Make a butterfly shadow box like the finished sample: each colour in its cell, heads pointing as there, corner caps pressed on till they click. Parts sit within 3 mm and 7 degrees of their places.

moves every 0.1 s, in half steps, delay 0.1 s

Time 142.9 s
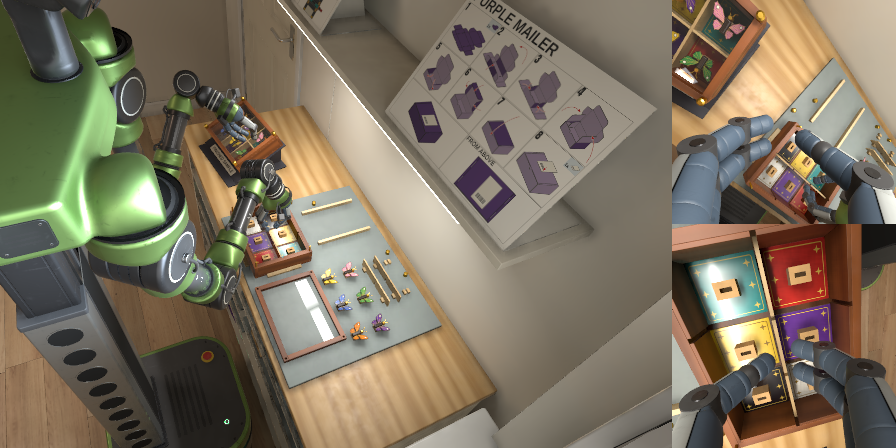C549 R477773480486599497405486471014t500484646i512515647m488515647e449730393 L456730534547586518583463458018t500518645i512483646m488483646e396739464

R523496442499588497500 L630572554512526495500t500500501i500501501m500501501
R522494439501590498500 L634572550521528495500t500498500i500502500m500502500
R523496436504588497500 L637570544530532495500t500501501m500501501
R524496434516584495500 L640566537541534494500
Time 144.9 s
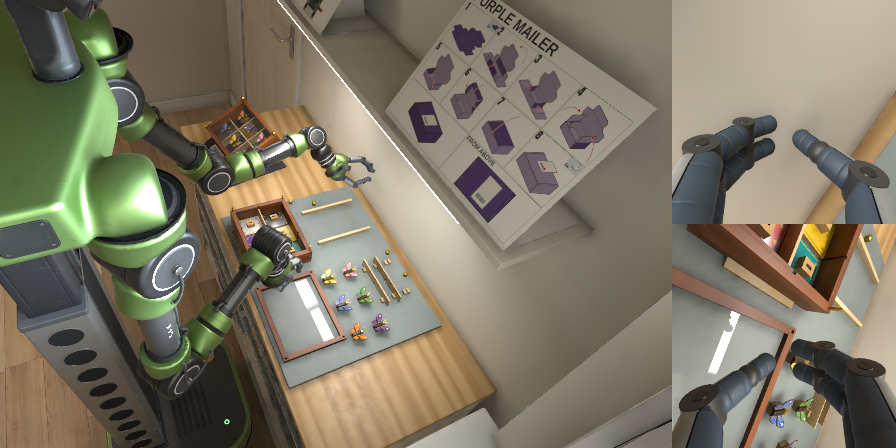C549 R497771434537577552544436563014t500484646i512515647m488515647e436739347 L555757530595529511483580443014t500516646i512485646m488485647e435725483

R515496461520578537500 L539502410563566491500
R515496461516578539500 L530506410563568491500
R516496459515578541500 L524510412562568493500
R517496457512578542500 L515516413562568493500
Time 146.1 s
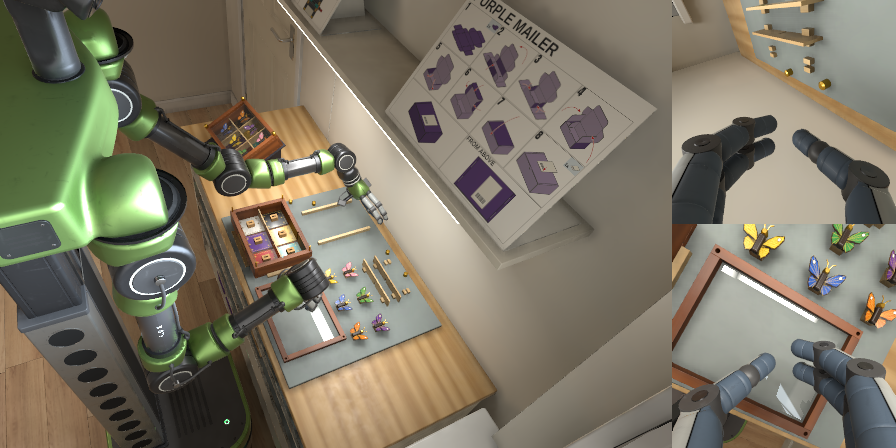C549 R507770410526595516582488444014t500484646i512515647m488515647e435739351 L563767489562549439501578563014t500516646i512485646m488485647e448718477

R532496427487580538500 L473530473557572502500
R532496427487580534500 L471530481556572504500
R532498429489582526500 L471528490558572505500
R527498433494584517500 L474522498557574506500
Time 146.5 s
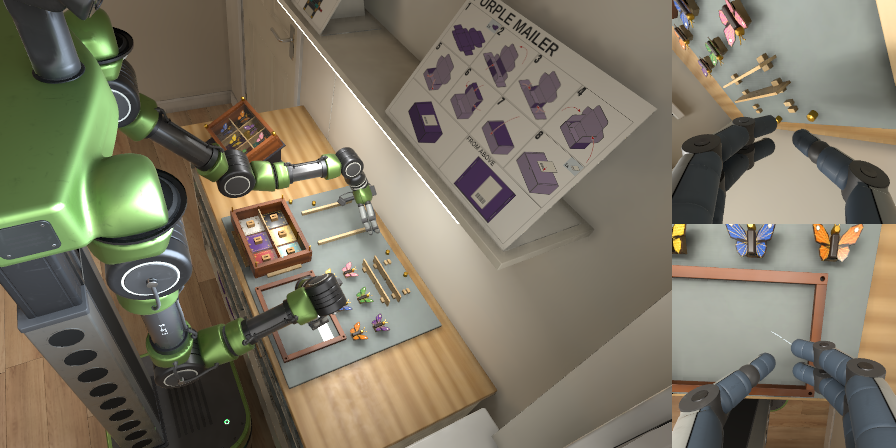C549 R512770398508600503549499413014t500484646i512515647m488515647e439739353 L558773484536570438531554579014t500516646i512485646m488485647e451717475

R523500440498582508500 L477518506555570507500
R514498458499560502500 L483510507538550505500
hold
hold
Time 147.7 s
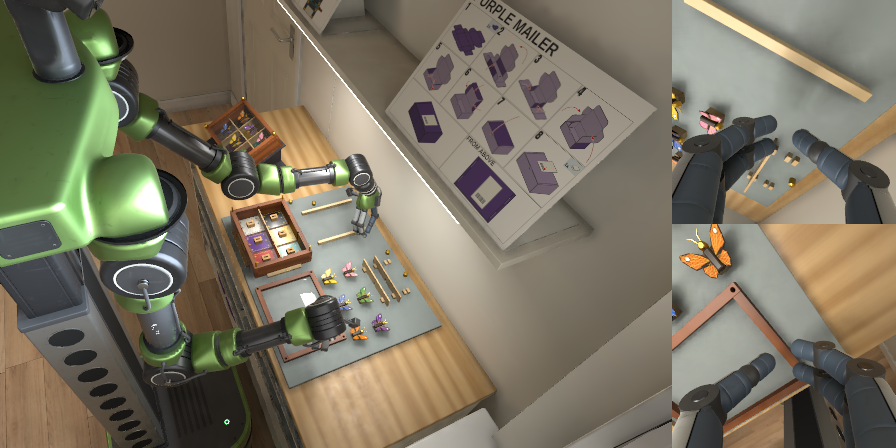C549 R518770384500600500483500401014t500484646i512515647m488515647e434739353 L552778487501594466572523565014t500516646i512485646m488485647e455714471

L494492526540548509500
L496492521530536506500
hold
R498498499500500500500 L497498505
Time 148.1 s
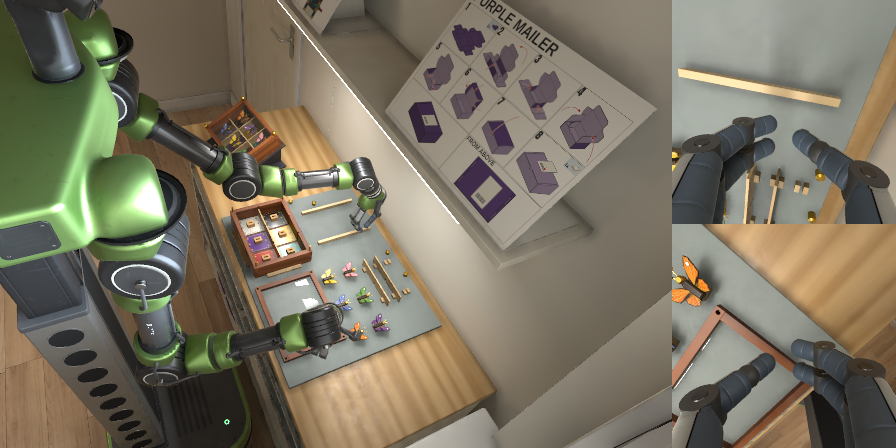C549 R520771381500600501466501406014t500484646i512515647m488515647e431739353 L551777492489599491588514546014t500516646i512485646m488485647e457713469

L497498501502502501500
hold
hold
hold
hold
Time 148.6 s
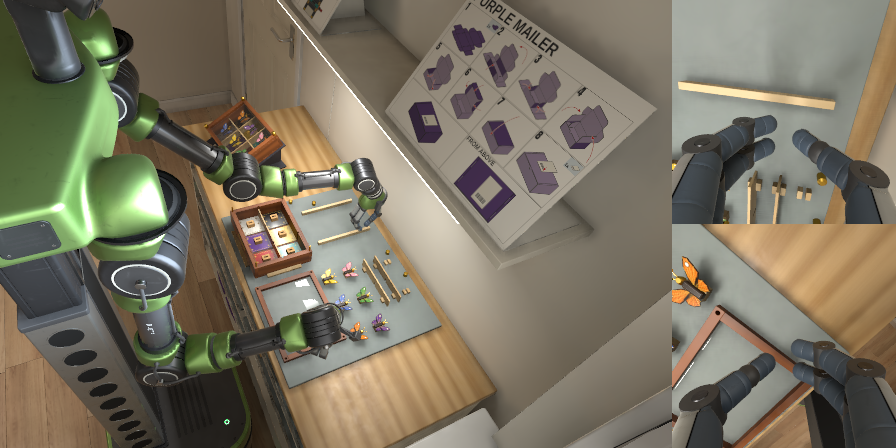C549 R520771381500600501466501406014t500484646i512515647m488515647e431739353 L551777492488599495589513543014t500516646i512485646m488485647e457713469

R496500503 L497498501
hold
hold
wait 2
B500496500
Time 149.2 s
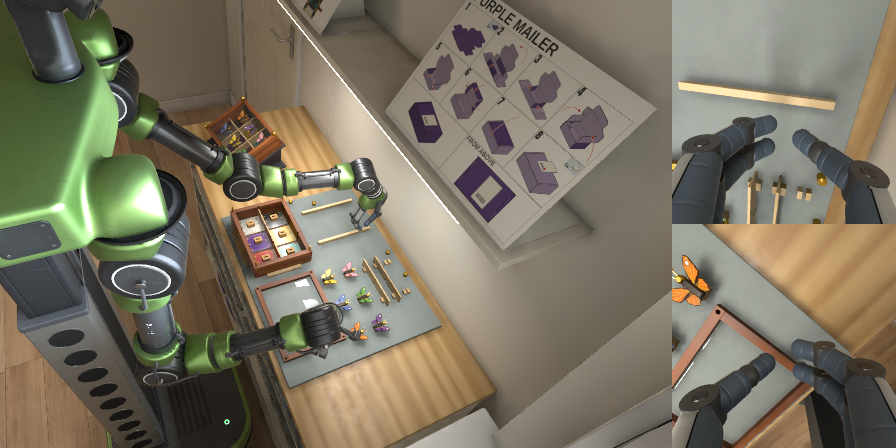C549 R520771381500600501466501406014t500484646i512515647m488515647e431739353 L551777493488599494589513543014t500516646i512485646m488485647e457713469

B500486500
B500471500
B500458500
B500448500
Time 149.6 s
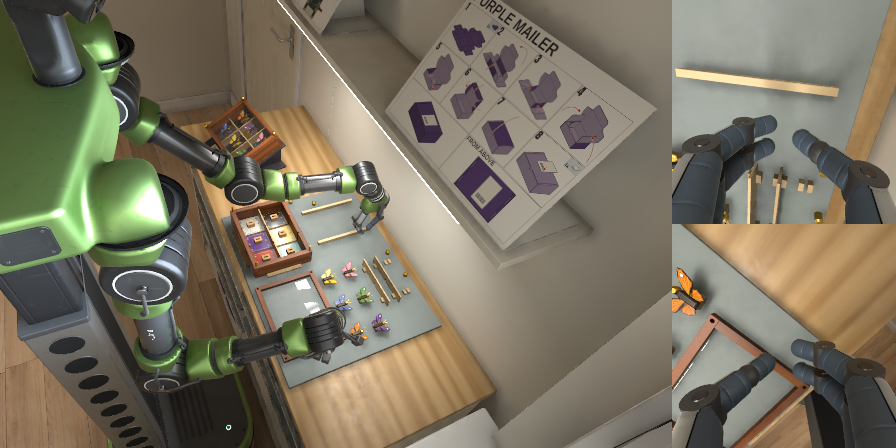C549 R522770375501600500466500406014t500484646i512515647m488515647e433739348 L553777487488599494589513543014t500516646i512485646m488485647e460713464

B500443500
B500444500
B500451500
R495496506 B500462500
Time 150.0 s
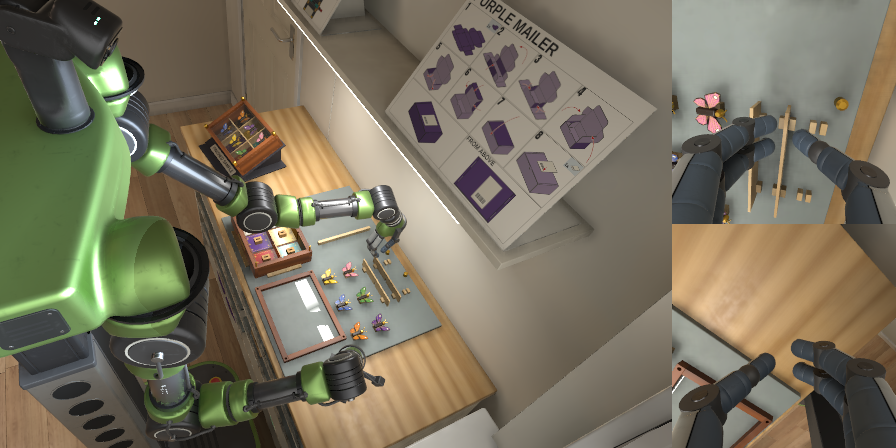C549 R533771352500600501466501406014t500484646i512515647m488515647e443739327 L564777464488599495589513543014t500516646i512485646m488485647e469713443

B500476500
hold
hold
hold
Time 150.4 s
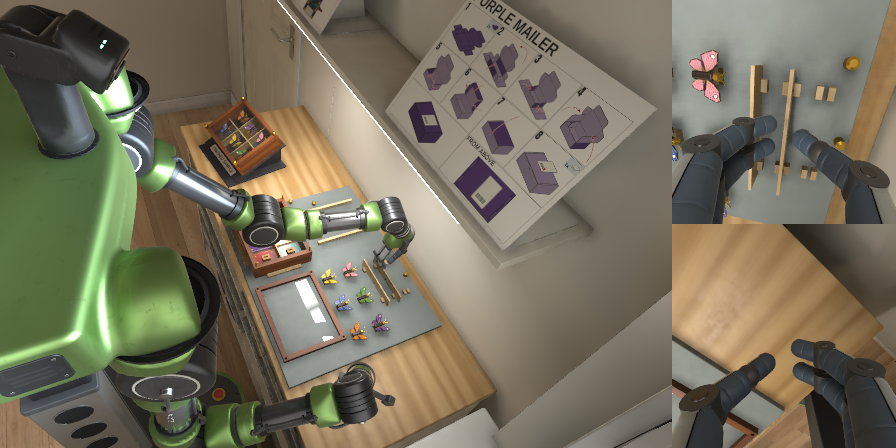C549 R537771345500600501466501406014t500484646i512515647m488515647e448739316 L568777456488599495589513543014t500516646i512485646m488485647e474713433

hold
hold
hold
hold
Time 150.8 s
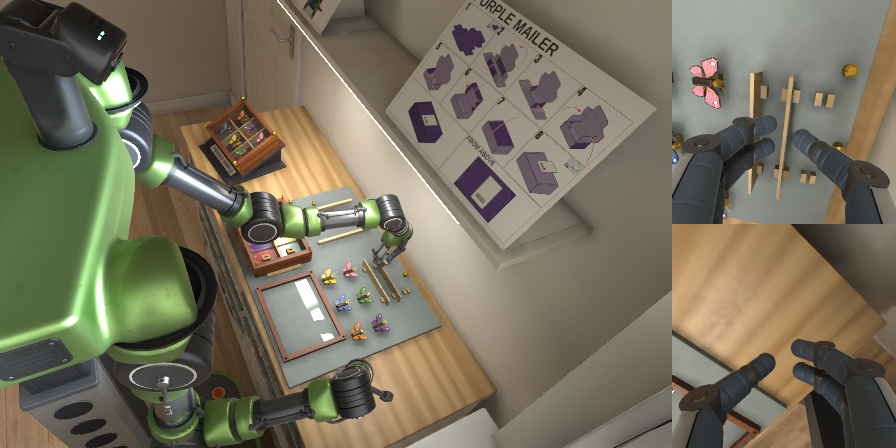C549 R536771346500600501466501406014t500484646i512515647m488515647e448739317 L567777457488599494589513543014t500516646i512485646m488485647e474713433

hold
hold
L497502501
L497516496
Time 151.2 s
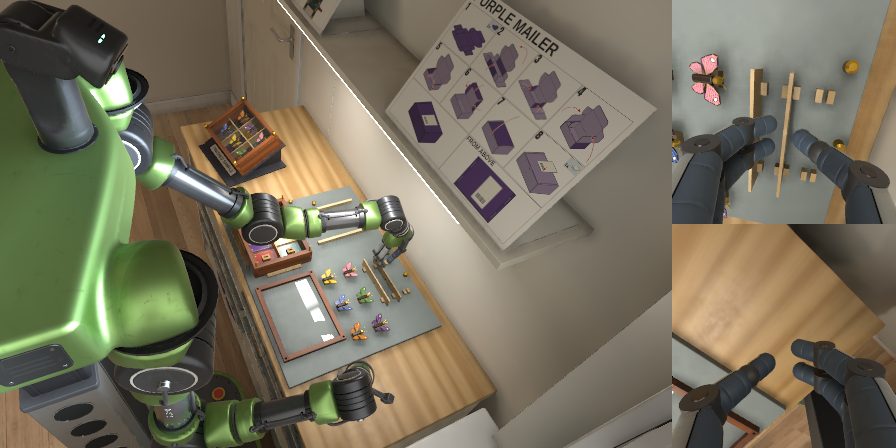C549 R536771345500600501466501406014t500484646i512515647m488515647e448739317 L567777457488599494589513543014t500516646i512485646m488485647e474713433

L497532492500502500500
L497542492
L497542496
L498538499
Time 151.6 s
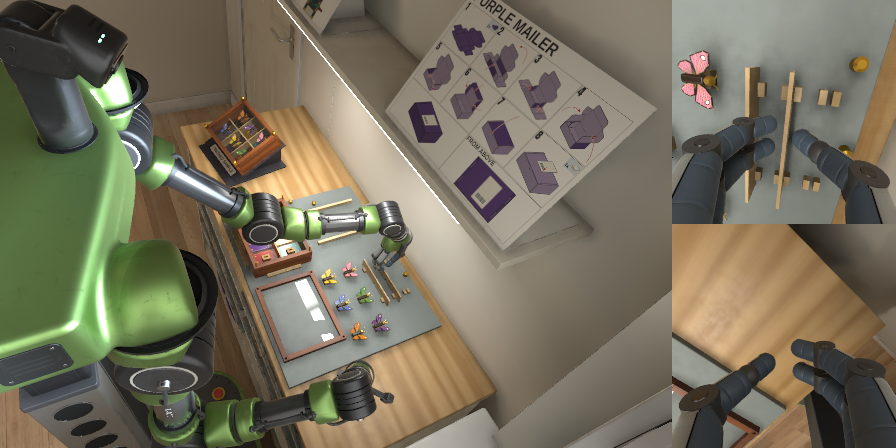C549 R536771345500600501466501406014t500484646i512515647m488515647e448739317 L567782456488599495590513543014t500516646i512485646m488485647e474713433

L497534501
hold
L496510498
hold
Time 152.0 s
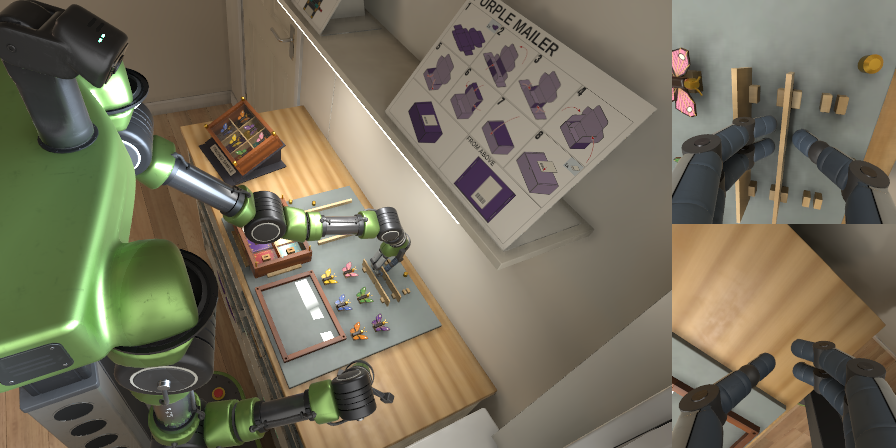C549 R536771345500600501466501406014t500484646i512515647m488515647e448739317 L567788456488599495590513542014t500516646i512485646m488485647e476711433

L496500498
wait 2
Lt500495500i500504500m500506500
hold
Lt500495500i500504501m500506500
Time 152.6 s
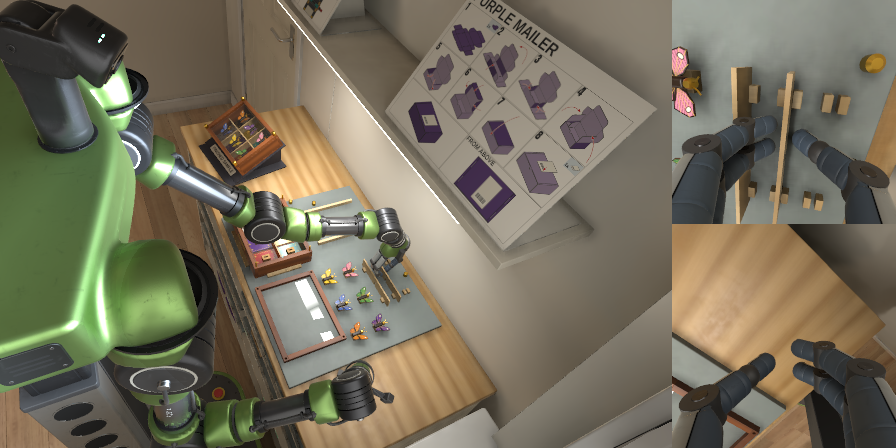C549 R536771345500600501466501406014t500484646i512515647m488515647e448739317 L567788456488599495590513542012t500515646i512486646m488486647e476711433

Lt500495500i500504501m500506500
Lt500495500i500505500m500506500
Lt500500499i500506499m500501499
Lt500492496i500506497m500508496
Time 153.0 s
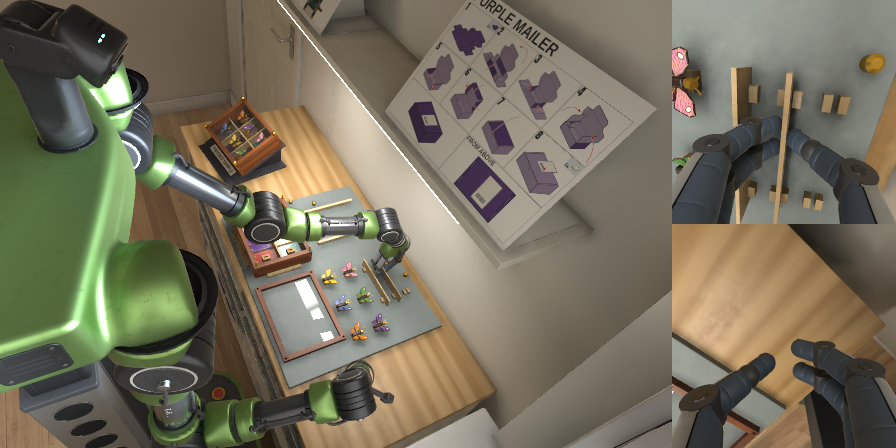C549 R536771345500600501466501406014t500484646i512515647m488515647e448739317 L567788456488599495590513542002t500510646i512491647m488492648e476711433

Lt500483491i500512494m500514493
Lt500476487i500516492m500519491
Lt500478488m500518491
L497490501i500516492
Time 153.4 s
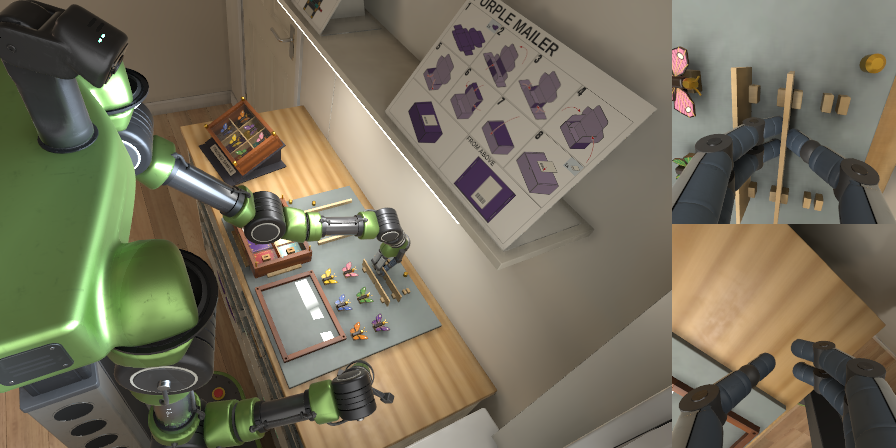C549 R536771345500600501466501406014t500484646i512515647m488515647e448739317 L567788456488599495590513542000t500508645i512493646m488493647e476712433

L497474501
L489458504498496499500
L477444506498490499500
L453440514500480500500
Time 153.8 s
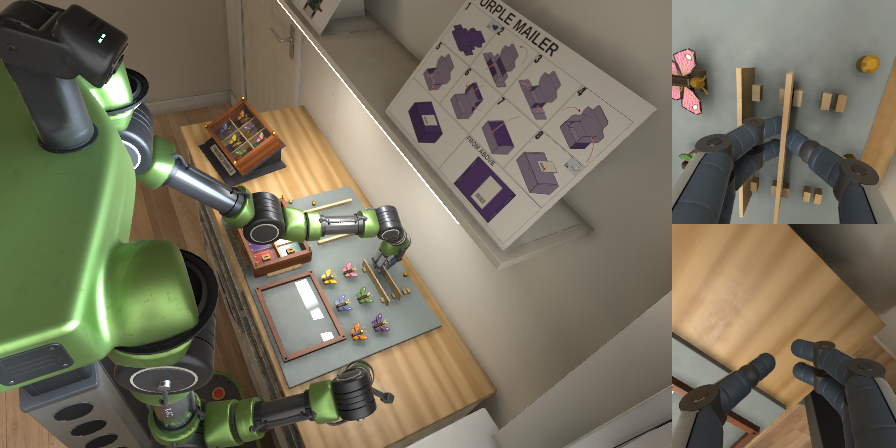C549 R536771345500600501466501406014t500484646i512515647m488515647e448739317 L567785456488599494589513543000t500508645i512493646m488493647e474713433

L423444524502468501500
L400452530502458501500
L388462535502452501500
L385472536499450502500
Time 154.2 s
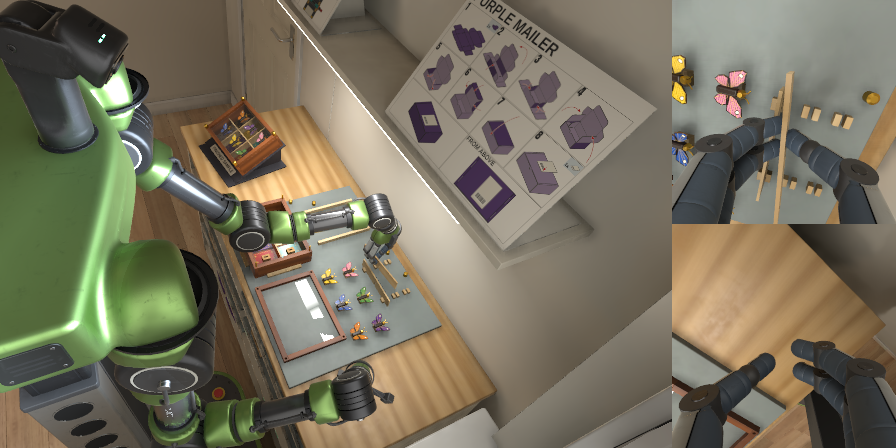C549 R536771345500600501466501406014t500484646i512515647m488515647e448739317 L557776459490599493582513556000t500508645i512493646m488493647e464721432

L385480536499450502500
L385484536499450502500
L386488535501450503500
L385490536501450503500
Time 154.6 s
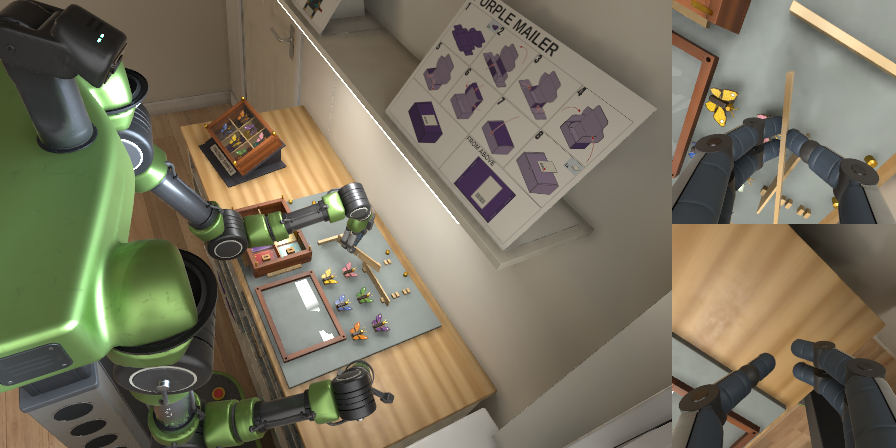C549 R536771345500600501466501406014t500484646i512515647m488515647e448739317 L538772465492599490562513577000t500508645i512493646m488493647e450729431

L385492536501450503500
L385494536501450503500
L386494535501450503500
L386496535501450503500
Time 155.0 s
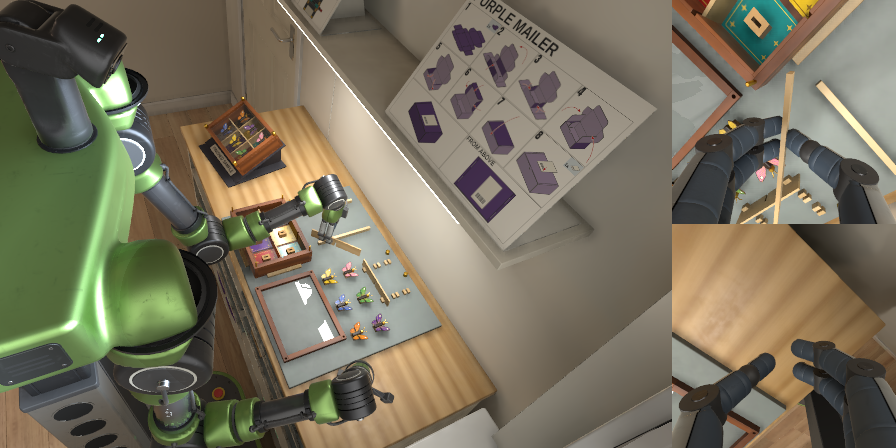C549 R536771345500600501466501406014t500484646i512515647m488515647e448739317 L519770471495599488537513592000t500508645i512493646m488493647e438734430

L386498535499450502500
L386500535499452502500
L386500535499452502500m500519490
L386502535501452503500
